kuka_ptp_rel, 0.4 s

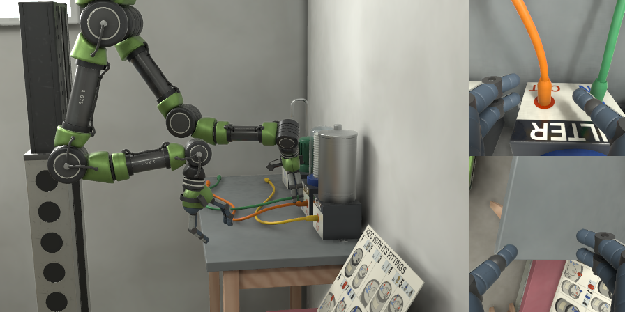R joints -4 -24 121 -4 -107 -21, 356 -185 940, 45 20 -87, 79 36 50, 65, tips 0 -42 146, 12 40 147, -12 40 147. L joints -17 27 63 -41 -91 -74, 644 134 941, 16 -1 -99, 6 100 0, 57, tips 0 37 145, 12 -37 147, -12 -37 147. Torso joints 777. Base. Camera 278 -1913 1519, 8 98 -21, 100 -8 -2

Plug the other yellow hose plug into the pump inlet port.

R: PTP_REL {A1 -3.82, A2 4.37, A3 -2.19, A4 -2.66, A5 2.62, A6 -12.76}
R: GRIP(37.9)
R: SET_thumb({thumb_x 0.0, thumb_y 11.1, thumb_z -1.9})
R: SET_index({index_x 0.0, index_y -8.3, index_z -0.9})
R: SET_middle({middle_x 0.0, middle_y -8.3, middle_z -0.9})
L: PTP_REL {A1 -2.27, A2 -10.27, A3 20.12, A4 -1.00, A5 -8.91, A6 -4.87}
L: GRIP(59.3)
